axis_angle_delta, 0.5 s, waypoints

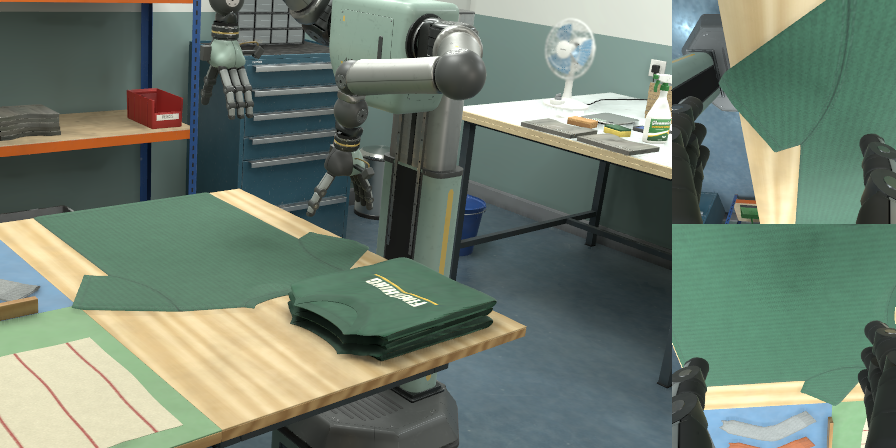R 549 9 337, 0 0 -100, 0 100 0, 126, tips 0 -75 145, 23 74 147, 0 74 147, -23 74 147. L 325 172 119, -6 -14 -99, 100 -8 -5, 126, tips 0 76 145, 23 -74 147, 0 -74 147, -23 -74 147. Base. Camera 1603 1670 733, -61 -72 -32, -78 63 8

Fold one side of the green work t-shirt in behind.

right position: 0.0 0.0 0.0; rotation: 0.98 0.16 0.10 0.1
left position: 0.7 1.8 -0.2; rotation: 0.83 -0.30 0.46 9.3
base: 0.0 0.0 0.0
